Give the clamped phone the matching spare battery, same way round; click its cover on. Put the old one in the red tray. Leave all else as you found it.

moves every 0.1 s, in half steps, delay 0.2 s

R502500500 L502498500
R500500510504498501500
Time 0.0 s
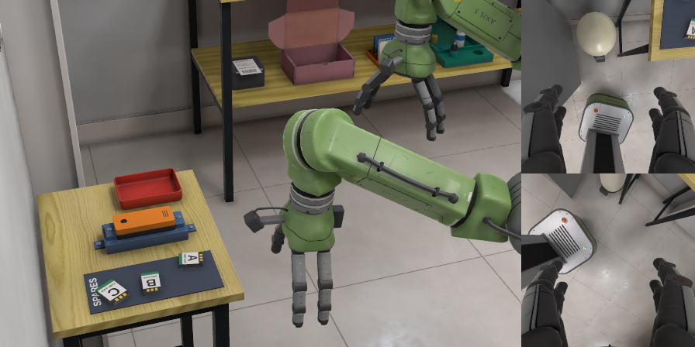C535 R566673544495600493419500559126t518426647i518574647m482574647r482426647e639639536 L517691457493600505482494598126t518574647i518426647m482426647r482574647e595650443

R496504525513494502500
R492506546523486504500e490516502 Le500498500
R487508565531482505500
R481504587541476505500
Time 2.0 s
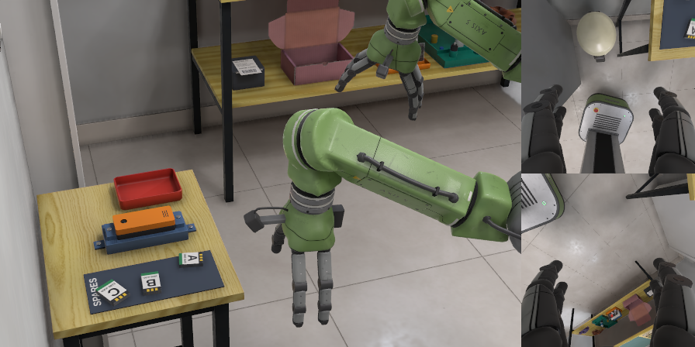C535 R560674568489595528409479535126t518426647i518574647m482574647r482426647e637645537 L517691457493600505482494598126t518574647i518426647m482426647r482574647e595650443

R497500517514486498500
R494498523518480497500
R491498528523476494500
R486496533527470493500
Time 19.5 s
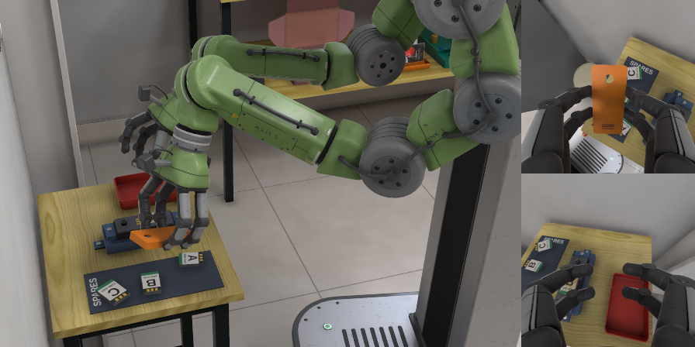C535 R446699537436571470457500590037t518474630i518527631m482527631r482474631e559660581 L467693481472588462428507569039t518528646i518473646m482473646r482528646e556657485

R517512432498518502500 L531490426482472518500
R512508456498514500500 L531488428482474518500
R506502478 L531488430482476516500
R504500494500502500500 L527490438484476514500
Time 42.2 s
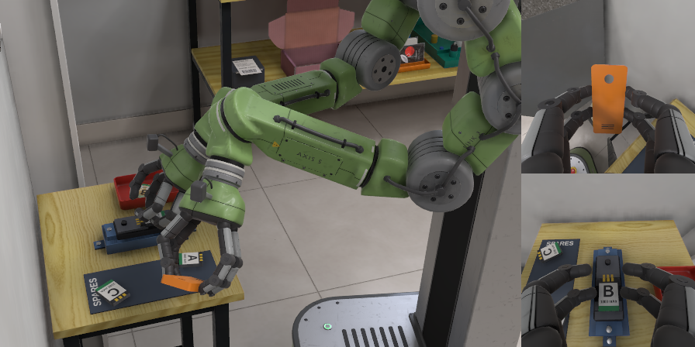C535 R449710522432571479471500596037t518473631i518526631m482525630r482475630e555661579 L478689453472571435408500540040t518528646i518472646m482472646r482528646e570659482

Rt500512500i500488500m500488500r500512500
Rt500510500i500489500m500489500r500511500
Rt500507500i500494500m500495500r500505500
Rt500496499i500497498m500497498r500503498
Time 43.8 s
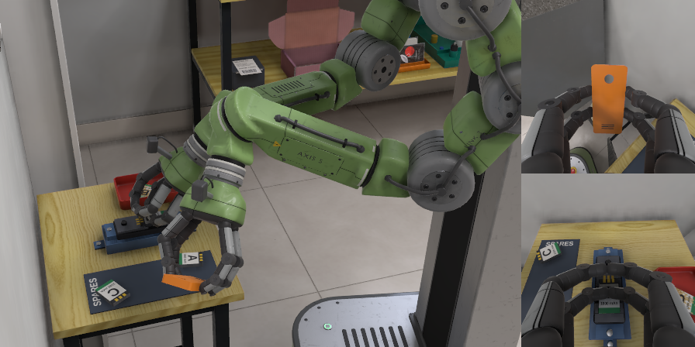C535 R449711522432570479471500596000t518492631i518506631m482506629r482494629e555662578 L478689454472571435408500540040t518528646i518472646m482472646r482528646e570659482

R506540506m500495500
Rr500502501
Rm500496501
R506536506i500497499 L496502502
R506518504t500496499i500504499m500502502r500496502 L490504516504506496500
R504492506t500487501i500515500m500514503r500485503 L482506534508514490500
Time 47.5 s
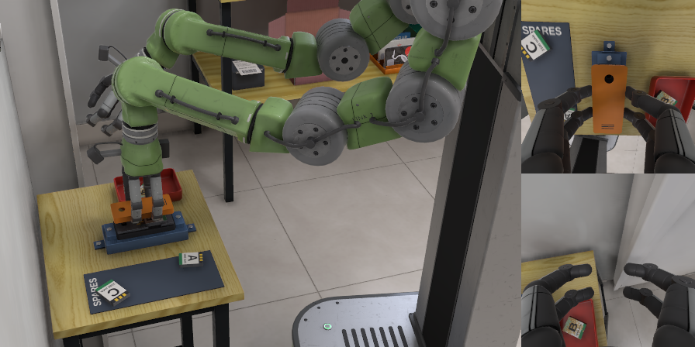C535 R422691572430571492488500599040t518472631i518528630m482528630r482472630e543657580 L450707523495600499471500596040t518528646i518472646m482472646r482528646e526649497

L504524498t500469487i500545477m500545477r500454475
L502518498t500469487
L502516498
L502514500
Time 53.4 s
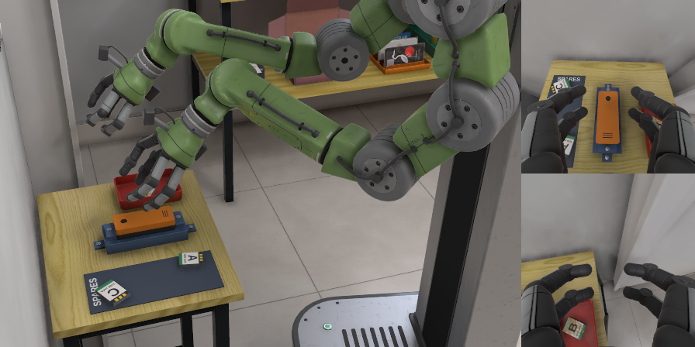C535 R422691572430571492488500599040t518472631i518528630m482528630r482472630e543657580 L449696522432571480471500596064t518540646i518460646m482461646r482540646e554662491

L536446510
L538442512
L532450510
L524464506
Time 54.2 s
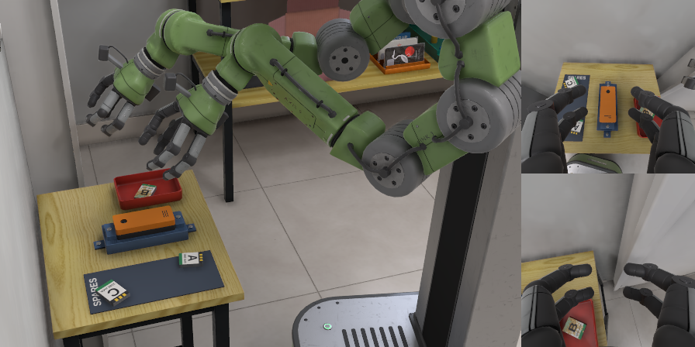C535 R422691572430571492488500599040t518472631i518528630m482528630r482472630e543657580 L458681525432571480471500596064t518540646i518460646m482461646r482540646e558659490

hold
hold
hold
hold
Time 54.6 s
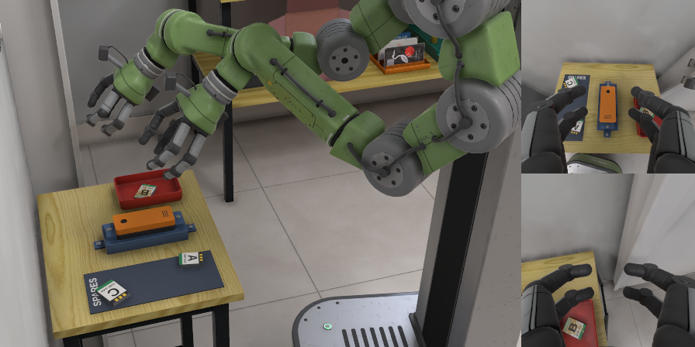C535 R422691572430571492488500599040t518472631i518528630m482528630r482472630e543657580 L459681525432571480471500596064t518540646i518460646m482461646r482540646e558659490

hold
hold
hold
hold
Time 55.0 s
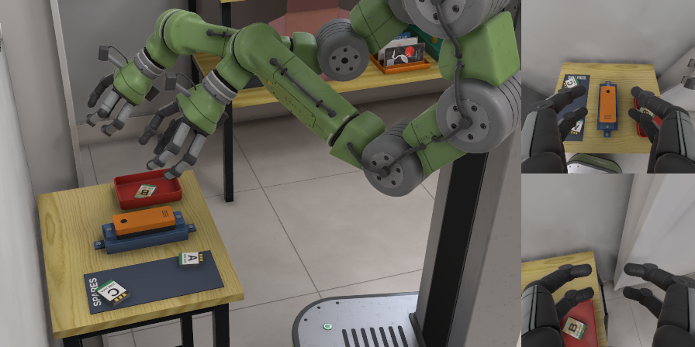C535 R422691572430571492488500599040t518472631i518528630m482528630r482472630e543657580 L458681525432571480471500596064t518540646i518460646m482461646r482540646e558659490

done
